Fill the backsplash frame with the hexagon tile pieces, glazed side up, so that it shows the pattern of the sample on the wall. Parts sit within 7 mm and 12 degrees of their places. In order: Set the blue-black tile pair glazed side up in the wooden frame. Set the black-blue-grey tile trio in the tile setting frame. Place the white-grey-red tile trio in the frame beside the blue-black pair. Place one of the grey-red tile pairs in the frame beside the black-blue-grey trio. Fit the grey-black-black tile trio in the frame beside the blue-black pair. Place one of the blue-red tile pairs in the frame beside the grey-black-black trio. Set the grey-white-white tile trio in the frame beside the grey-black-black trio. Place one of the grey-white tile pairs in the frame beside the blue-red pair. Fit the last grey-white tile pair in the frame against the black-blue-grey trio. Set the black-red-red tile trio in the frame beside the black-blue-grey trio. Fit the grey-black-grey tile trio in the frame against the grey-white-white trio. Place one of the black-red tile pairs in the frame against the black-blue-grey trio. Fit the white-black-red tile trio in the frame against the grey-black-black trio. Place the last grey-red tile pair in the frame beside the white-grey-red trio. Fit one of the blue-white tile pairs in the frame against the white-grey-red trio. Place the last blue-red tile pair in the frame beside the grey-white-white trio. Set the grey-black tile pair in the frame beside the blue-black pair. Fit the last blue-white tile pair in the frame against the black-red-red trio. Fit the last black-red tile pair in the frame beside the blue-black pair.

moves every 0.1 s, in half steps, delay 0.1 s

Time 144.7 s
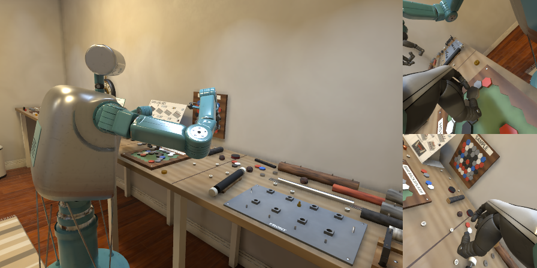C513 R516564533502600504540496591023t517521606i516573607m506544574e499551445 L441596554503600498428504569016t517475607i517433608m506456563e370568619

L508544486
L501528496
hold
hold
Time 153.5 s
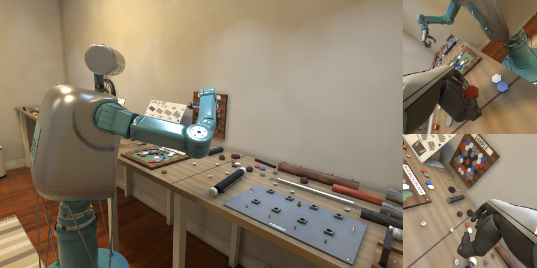C513 R516564533502600504540496591023t517521606i516573607m506544574e499551445 L374591618502600497430504571016t517475607i518433608m507455562e299528605

L604500395499554497500
L604500395499554497500
L603500393500554500500
L603500393500552500500e675576538
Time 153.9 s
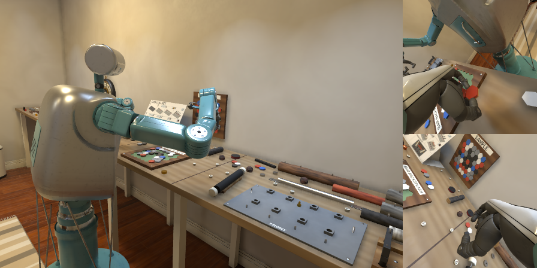C513 R516564533502600504540496591023t517521606i516573607m506544574e499551445 L397591595501600496464504593016t517475607i518433608m507455562e320545620

L605498393498552499500e685556516
L602502396499552497500e686542493
L590516405499548497500
L575532420500540500500
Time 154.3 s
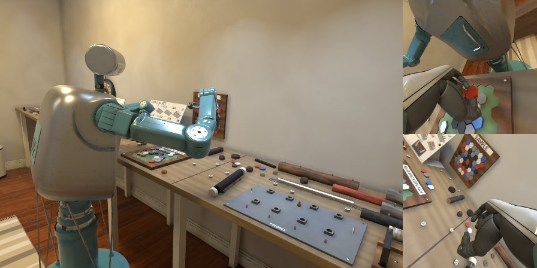C513 R516564533502600504540496591023t517521606i516573607m506544574e499551445 L419591573499600496502504600016t517475607i518433608m507455562e359558624

L549550447500526500500
L527558470499514497500
L512546487499506497500
L504526495
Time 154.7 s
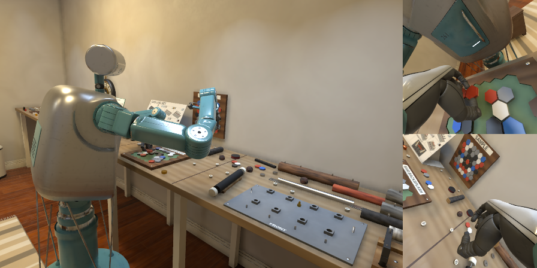C513 R516564533502600504540496591023t517521606i516573607m506544574e499551445 L430601561498600496523504597016t517475607i518433608m507455562e378565617

L501512498
hold
hold
hold
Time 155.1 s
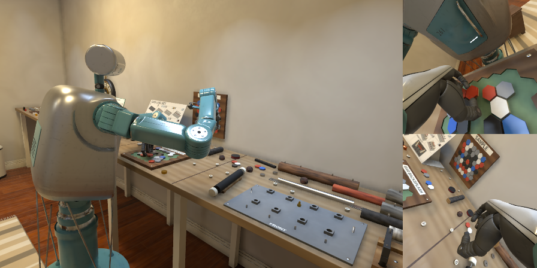C513 R516564533502600504540496591023t517521606i516573607m506544574e499551445 L431604560499600496524504597016t517475607i518433608m507455562e379567616

hold
L500502500501500503500
L500506500502498505500
L500510500501498507500
L500510500500500506500
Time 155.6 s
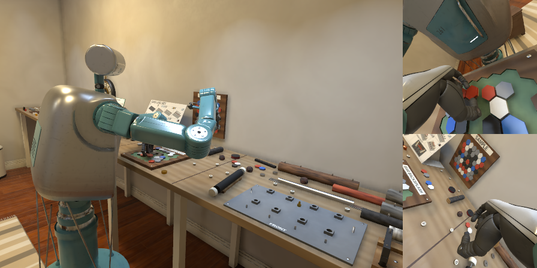C513 R516564533502600504540496591023t517521606i516573607m506544574e499551445 L431605560497600497523504597016t517475607i518433608m507455562e379567616

L500508500500500504500
L500508500t501492497i500508497
Lt500497499i500503499
L500502500t500501500i500499500
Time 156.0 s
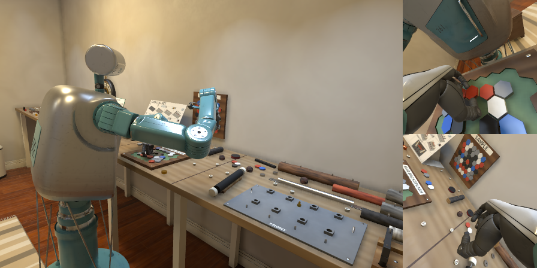C513 R516564533502600504540496591023t517521606i516573607m506544574e499551445 L430607560494600497523504597016t518475607i517433608m507455562e380568615

Lt500502500
Lt499502500i500498500
Lt499503500i500498500
Lt499504500i500496500m500500501
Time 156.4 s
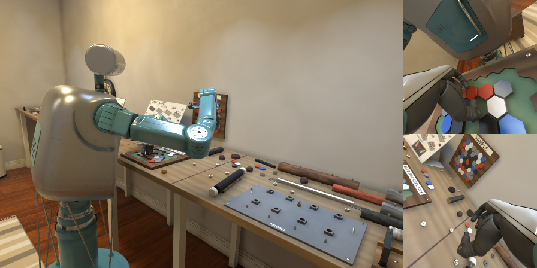C513 R516564533502600504540496591023t517521606i516573607m506544574e499551445 L430607560494600497523504597019t517477607i518431608m507455562e380568615

Lt500502500m500501505
L500492500i499498500m500502507
L500482500m500502508
L497458507499496497500m500500506
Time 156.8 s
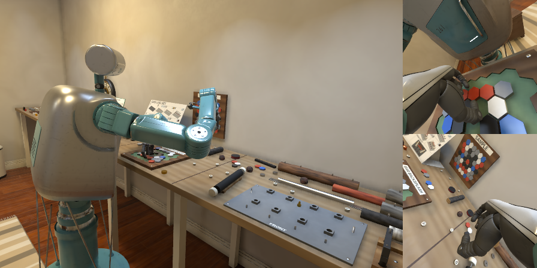C513 R516564533502600504540496591023t517521606i516573607m506544574e499551445 L430606560494600497523504597023t517479607i517427608m507457568e380568615

L494438519499490497500m500499504e483466521
L486442546500476496500
L480458572500462496500m500500502
L472480597500448496500
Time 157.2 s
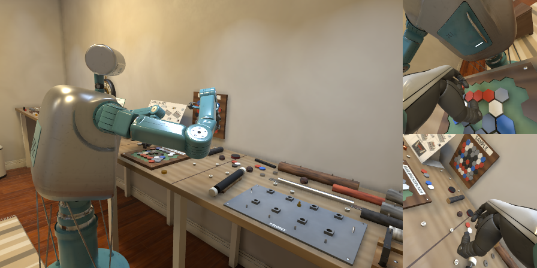C513 R516564532502600504540495591023t517521606i516573607m506544574e499551445 L429595567497600496510504599023t517479607i517427608m507456573e375562619

L467494616500438496500
L463500625499434497500
L463500625500434500500
L465500626502434501500e396462497
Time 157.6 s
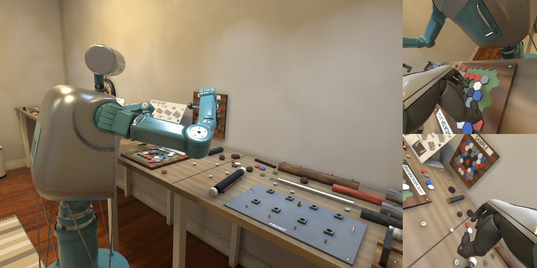C513 R516564533502600504540495591023t517521606i516573607m506544574e499551445 L422593591502600495466505594023t517479607i517427608m507457574e350558625

L465500626502432501500e407458491
L463500625500434500500
L464500623500436500500
L468506612500440500500
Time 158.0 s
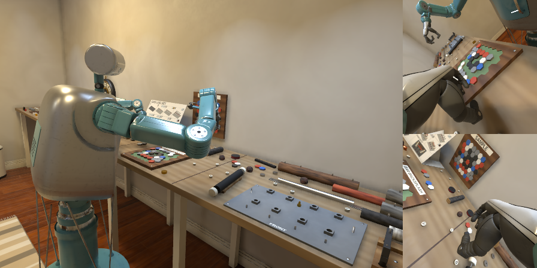C513 R516564533502600504540495591023t517521606i516573607m506544574e499551445 L413593621503600497422505562023t517479607i517427608m507457574e326548622

L473512595502450501500
L479528563502466501500
L488542536502480501500
L496540516
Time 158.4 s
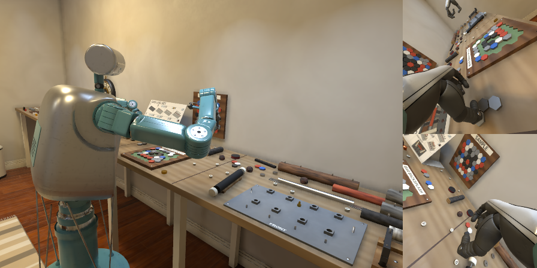C513 R516564533502600504540496591023t517521606i516573607m506544574e499551445 L408598636504600498408504539023t517479607i517427608m507457574e321546620

L500526504501498498500
L500514500
hold
hold
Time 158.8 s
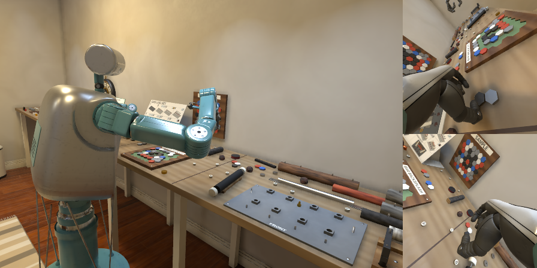C513 R516564533502600504540496591023t517521606i516573607m506544574e499551445 L408603637504600498407505537023t517479607i517427608m507457574e321547620

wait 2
L500510500
L500522500
L501532498
L501534498499498502500
